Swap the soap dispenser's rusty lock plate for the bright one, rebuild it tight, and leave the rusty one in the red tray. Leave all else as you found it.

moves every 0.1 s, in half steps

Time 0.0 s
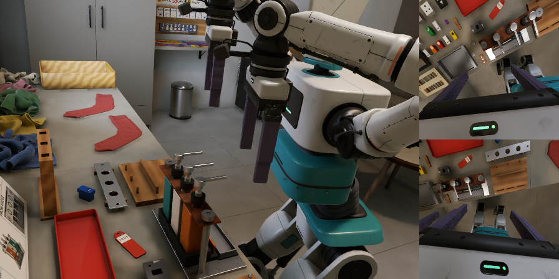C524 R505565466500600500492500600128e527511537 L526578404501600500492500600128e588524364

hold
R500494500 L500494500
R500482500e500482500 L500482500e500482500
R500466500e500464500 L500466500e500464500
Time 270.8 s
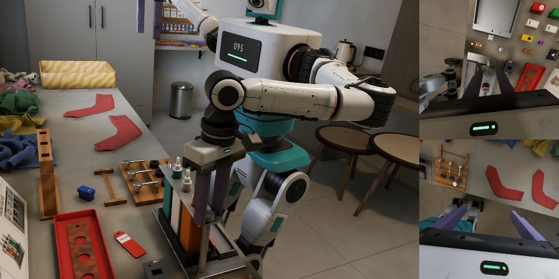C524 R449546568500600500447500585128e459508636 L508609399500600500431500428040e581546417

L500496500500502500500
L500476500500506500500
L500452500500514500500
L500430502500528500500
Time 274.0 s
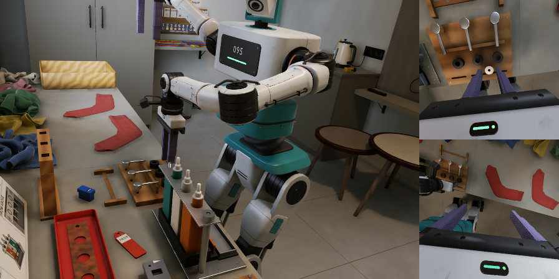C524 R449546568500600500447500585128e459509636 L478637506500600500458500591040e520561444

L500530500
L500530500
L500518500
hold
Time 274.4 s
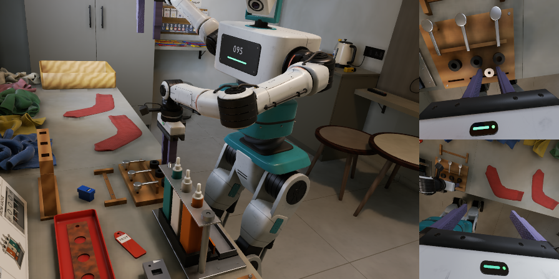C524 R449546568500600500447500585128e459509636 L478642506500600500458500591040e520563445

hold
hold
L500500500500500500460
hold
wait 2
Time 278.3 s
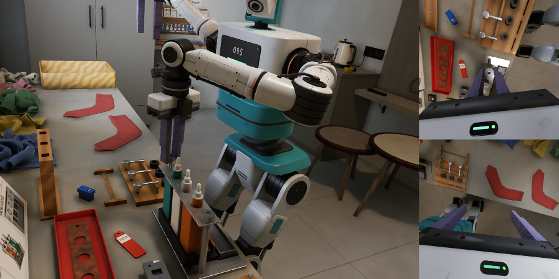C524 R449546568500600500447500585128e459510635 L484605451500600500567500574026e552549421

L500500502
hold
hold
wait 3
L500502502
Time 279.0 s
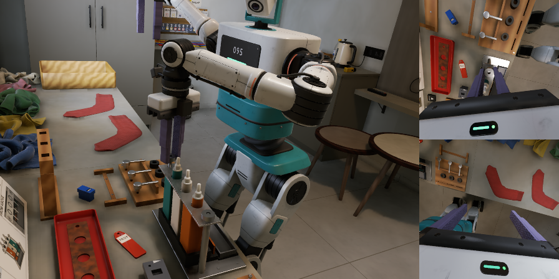C524 R449546568500600500447500585128e459509635 L483605451500600500567500574026e552549421

L500506502e504494499
L500510500
L500510500
L502512500
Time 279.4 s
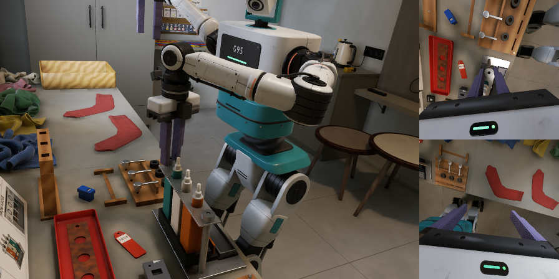C524 R449546568500600500447500585128e459509636 L483607451500600500567500574026e552549421

L500510500
L500506500
hold
hold
L500500500500550502500
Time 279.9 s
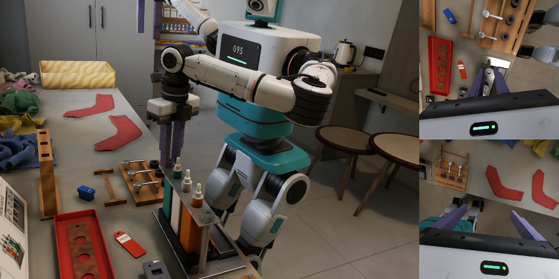C524 R449546568500600500447500585128e459509636 L483608451500600500567500574026e552549421

L500500500498598502500
L500500500498614500500
L500500500498616500500
L500500500500616502500
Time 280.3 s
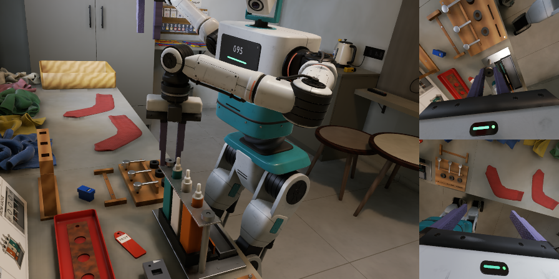C524 R449546568500600500447500585128e459509636 L483608451500600500600500502026e552550421

L500500500500616500500
L500500500498616500500
L500500500498616502500
L500500500498616500500
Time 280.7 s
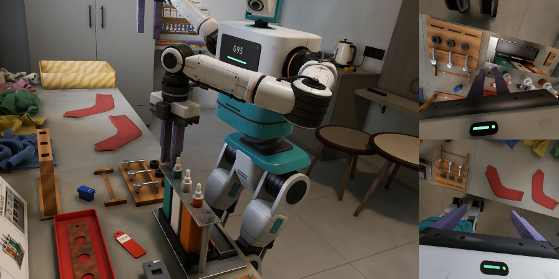C524 R449546568500600500447500585128e459509636 L483608451499600500564500423026e552550421

L500500500498616500500e500496500
L500500500498616500500
L500500500498616500500
L500500500498616500500
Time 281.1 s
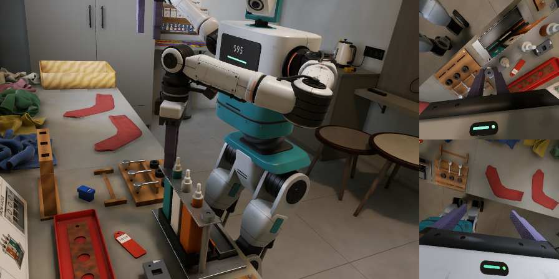C524 R449546568500600500447500585128e459509636 L483608451500600500481500402026e552550421

L500500500498616500500
L500500500498616500500
L500500500498616500500
L500500500498616502500e500494500
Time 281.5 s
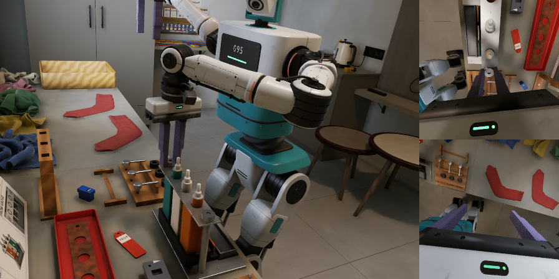C524 R449546568500600500447500585128e459509636 L483608451500600500412500453026e552550422

L500500500498616502500
L500500500498616500500
L500500500498616500500
L500500500500616500500
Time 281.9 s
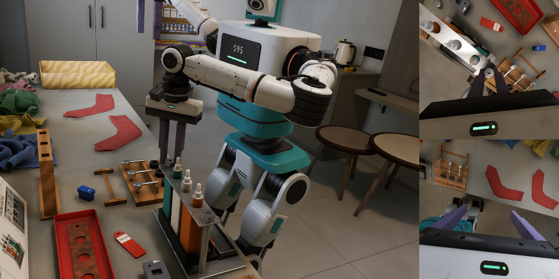C524 R449546568500600500447500585128e459509636 L483608451500600500408500539026e552550421

L500500500500616500500
L500500500498616500500
L500500500498616500500
L500500500498616500500
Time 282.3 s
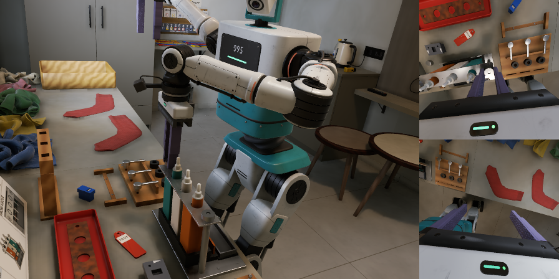C524 R449546568500600500447500585128e459509636 L483608451499600500462500592026e552550421

L500500500498608500500
L500500500498568500500
L500500500498524500500
hold
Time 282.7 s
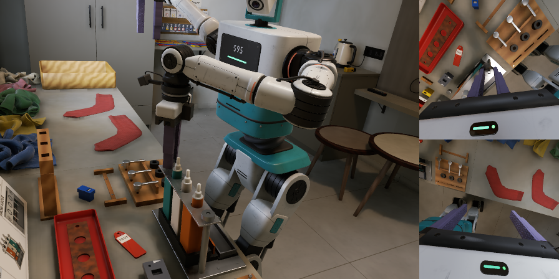C524 R449546568500600500447500585128e459509636 L483608451500600500524500597026e552550421

hold
L500500500500500500511
hold
hold
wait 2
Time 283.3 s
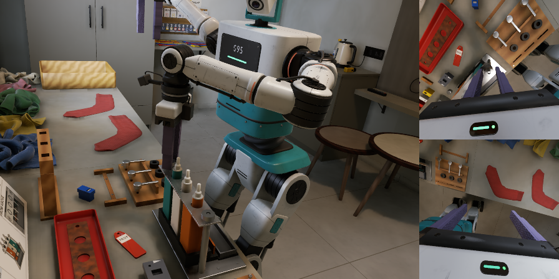C524 R449546568500600500447500585128e459509636 L483608451500600500525500597037e552550421

hold
L500500500500476500500e502490498
L500500500500430500500
L500500500500400500500
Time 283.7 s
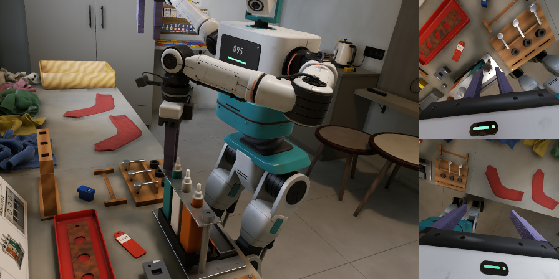C524 R449546568500600500447500585128e459509636 L484608451500600500500500600037e552549421

L500500500502392500500
L500500500502390500500
L500500500500388500500
L500500500500390500500
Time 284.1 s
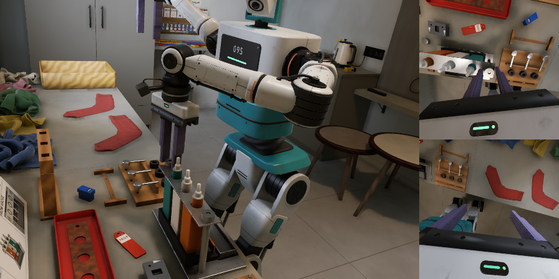C524 R449546568500600500447500585128e459509636 L484608451500600500433500574037e552549421

L500500500502390500500
L500500500502390500500
L500500500500390500500
L500500500500390500500e500496500
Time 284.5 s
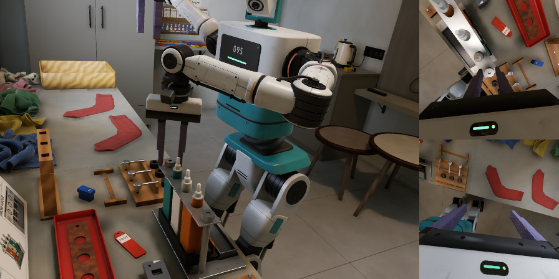C524 R449546568500600500447500585128e459509636 L484608451500600500401500488037e552550421

L500500500502390500500
L500500500502390500500
L500502500500390500500
L500500500500390500500
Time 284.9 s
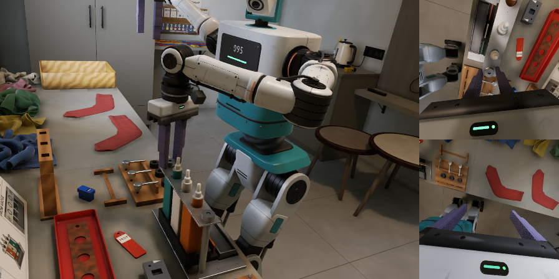C524 R449546568500600500447500585128e459509636 L483608451500600500443500418037e552550421

L500500500502390500500
L500500500502390500500e502494498
L500500500500390500500
L500498500500390500500
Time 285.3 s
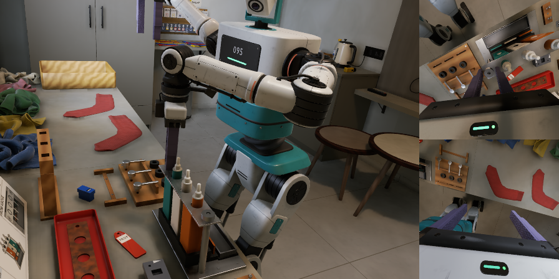C524 R449546568500600500447500585128e459509635 L484608451500600500513500401037e552549421

L500498502500390500500
L500502500500390500500
L500502500502390500500
L500500500502390500500
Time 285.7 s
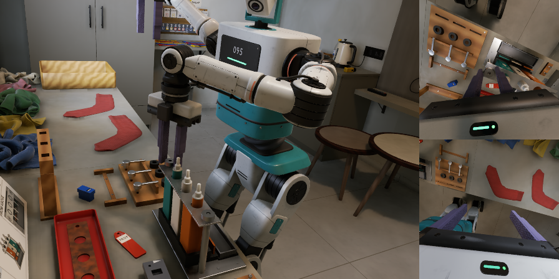C524 R449546568500600500447500585128e459509635 L483608451500600500588500453037e552550421

L500500500500390500500
L500500500500390500500
L500500500500390500500
L500500498500416500500e500494500
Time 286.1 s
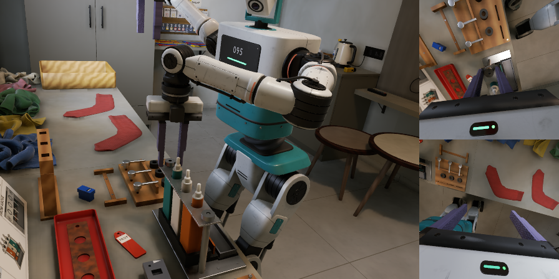C524 R449546568500600500447500585128e459509635 L483608451500600500594500535037e552550421

L500500500500460500500
hold
hold
hold
L500498500500500500463
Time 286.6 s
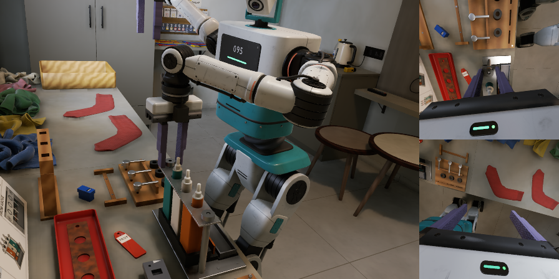C524 R449546568500600500447500585128e459509636 L484608451500600500586500551037e552550421

hold
L500500500
hold
hold
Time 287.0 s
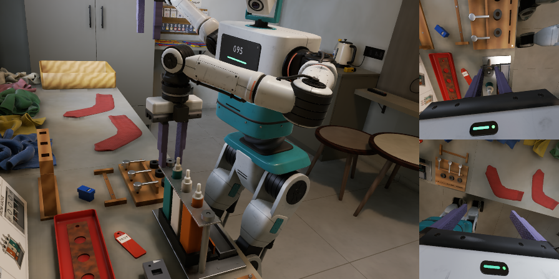C524 R449546568500600500447500585128e459509636 L483608451500600500586501551026e552550421

hold
hold
hold
L500500500500526500500
L500500500500570500500
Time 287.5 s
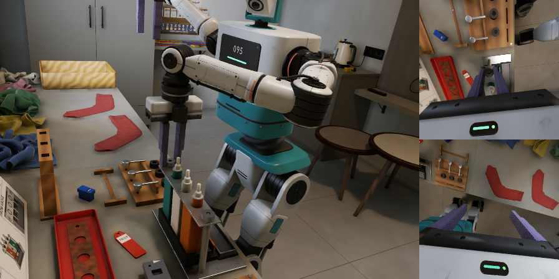C524 R449546568500600500447500585128e459509636 L483608451500600500593500537026e552550421

L500500500500600500500
L502500500500610500500
L502500500498610500500
L500500500498610500500
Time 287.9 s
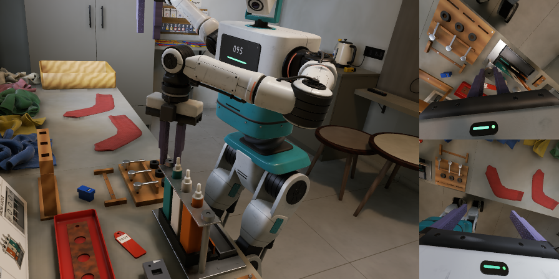C524 R449546568500600500447500585128e459509636 L483608451500600500590500457026e552550421

L500500500498610500500
L500500500498610500500
L500500500498612500500e500496500
L500500500498612500500
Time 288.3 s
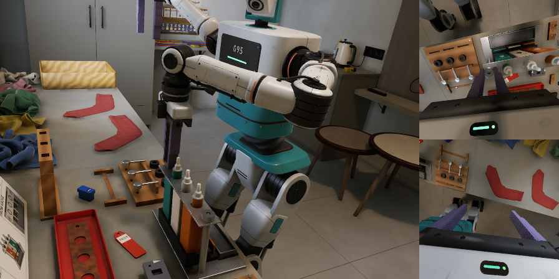C524 R449545568500600500447500585128e459509636 L483608451499600500527500404026e552550421

L500500500498610500500
L500500500498610500500
L500500500498610500500
L500500500498610500500
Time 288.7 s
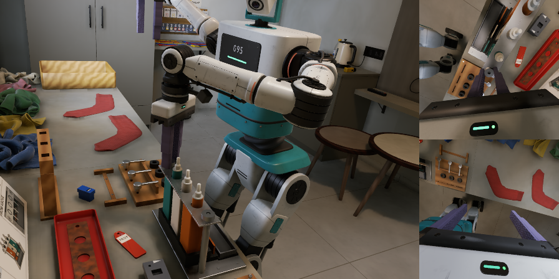C524 R449546568500600500447500585128e459509636 L483608451500600500446500416026e552550421

L500500500498610500500
L500500500498610500500
L500500500500610500500e502492498
L500500500500612500500
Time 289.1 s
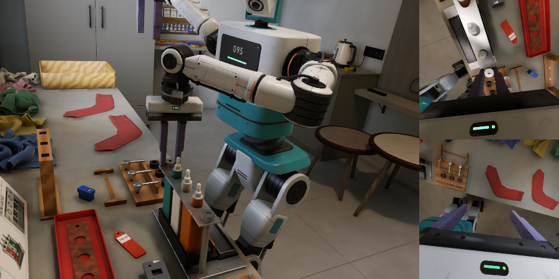C524 R449546568500600500447500585128e459509636 L483608451500600500401500485026e552549421

L500500500498612500500
L500500500498610500500
L500500500500610500500
L502502500500610500500
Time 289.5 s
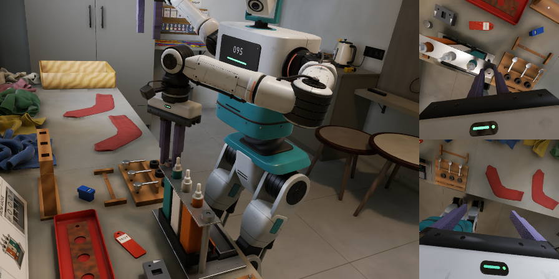C524 R449546568500600500447500585128e459509635 L483608451500600500423500564026e552550421

L502502500498610500500
L502502500498610500500
L500502500498610500500
L500502500498612500500e500494500
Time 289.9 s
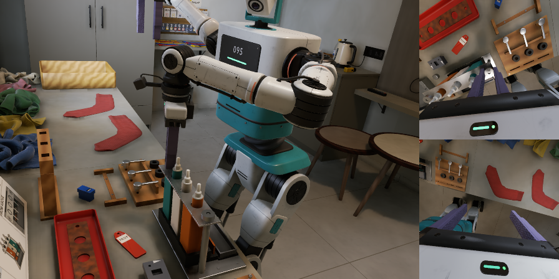C524 R449546568500600500447500585128e459509635 L484608451500600500487500599025e552550421

L500502500500586500500
L500500500500540500500
hold
hold
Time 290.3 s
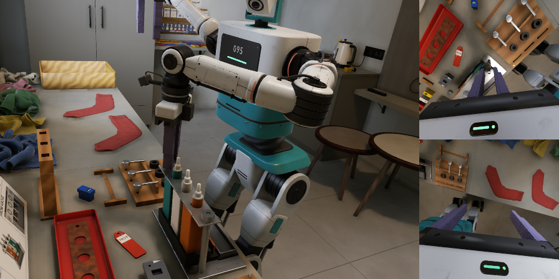C524 R449546568500600500447500585128e459509636 L484608451500600501526500597025e552549421

L500500500498500500512
hold
hold
hold
